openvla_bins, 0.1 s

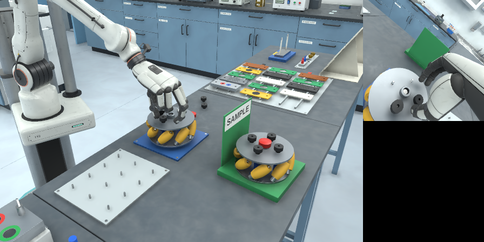R -44 -20 1064, 11 89 43, 86 14 -50, 65, tips 21 18 177, 34 104 178, 9 105 178, -14 57 93, -31 56 84. Camera 616, -2 -87 -48

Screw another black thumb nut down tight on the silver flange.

128 128 128 128 128 128 84 128 129 128 128 128 128 128 128 128 128 128 128 128 128 128
